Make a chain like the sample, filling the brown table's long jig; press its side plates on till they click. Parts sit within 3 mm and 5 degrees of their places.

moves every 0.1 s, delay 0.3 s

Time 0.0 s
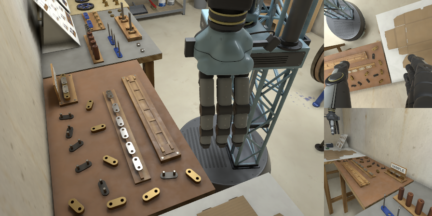C542 R526588353500600500506500400153t500408676i530590678m500590678r470590678e552463450

hold
Ri500503499r500503499
Ri500513494r500513494
Ri500520490r500520490
Ri500528482r500528482
Ri500522485r500522485
Ri500515489r500515489
Ri500508494r500508494
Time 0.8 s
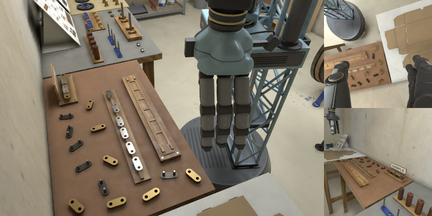C542 R526588353500600500506500400153t500408676i530605672m500590678r470605672e552463450

hold
hold
R497500501t500504500m500497500
R492501501t500507500m500493500
R487504501t500510500m500490500
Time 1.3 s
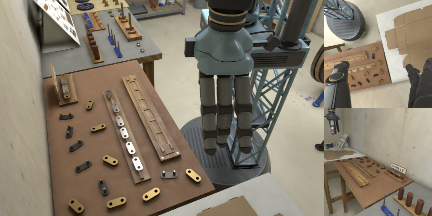C542 R526588353500600500506500400153t500407676i530624658m500590678r470624658e552463451

R485509502500499500500t500511500m500489500
R483516502t500510499m500490499
R482521502t500508499m500490499
R482524502t500507499m500489499
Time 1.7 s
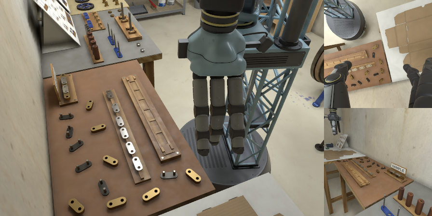C542 R523589353500600500506500400143t500416676i530624658m500581679r470624658e551463450

R482526502t500506500m500489500
R483527502500499500500t500507500m500489500
R483527501t500507500m500489500
R484527502t500508500m500488500
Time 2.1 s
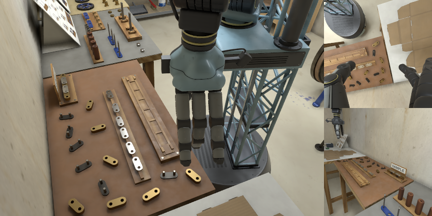C542 R515599354500600500507500400120t500426676i530624658m500568678r470624658e546466446

R484527502t500509500m500488500
R486527502t500509500m500488500
R487526502499499501500t500509500m500488500
R489523501t500509500m500488500
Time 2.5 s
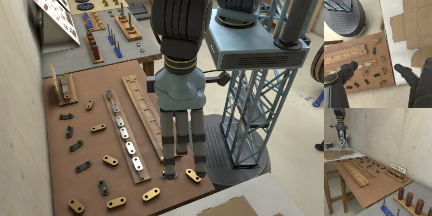C542 R508610354500600501508501400099t500433676i530624658m500555678r470624658e540470440

R491520502t500509500m500488500
R494515501t500509500m500488500
R497512501t500510500m500489500
R499507500t500511500m500495500
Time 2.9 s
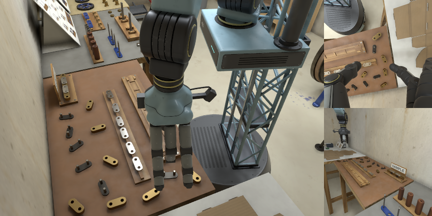C542 R503621355500600500509500400075t500442676i530623658m500541678r470623658e535474435

Rt500512500m500496500
Rt500512500
Rt500512500
Rt500508500
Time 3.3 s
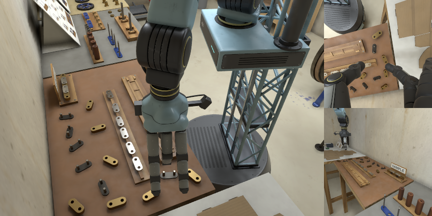C542 R501626355499600500509500400054t500453676i530623658m500530678r470623658e533477433

Rt500506498i500499500m500489497r500499500
Rt500502500i500501499m500500501r500501499
Rt500504500m500501501
R500503505t500506501m500501502
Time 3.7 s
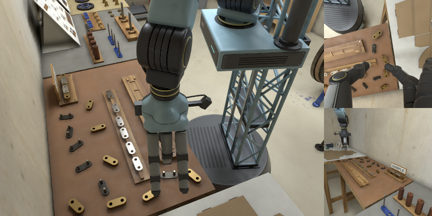C542 R501625355499600500509500400040t500465676i530623658m500528678r470623658e533477433

R499509511499500499500t500510500m500496500
R499520513498500499500t500511500
R499532510497501500500t500505500m500494500
R500540506497501500500t500505500m500495500
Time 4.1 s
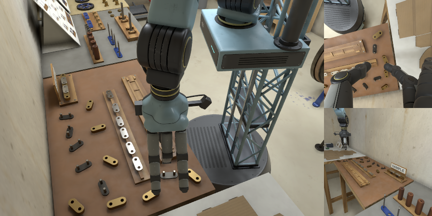C542 R501627356500600500509500400033t500470676i530622659m500526678r470622659e533476433

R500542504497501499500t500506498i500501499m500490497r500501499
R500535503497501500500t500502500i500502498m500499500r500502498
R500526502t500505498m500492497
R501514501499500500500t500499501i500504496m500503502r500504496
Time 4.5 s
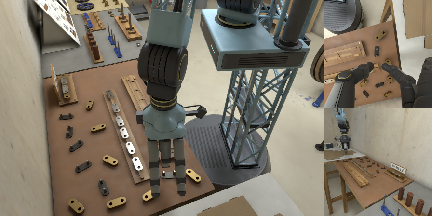C542 R501640360500600496508496400019t500477676i530622659m500520678r470622659e529480430

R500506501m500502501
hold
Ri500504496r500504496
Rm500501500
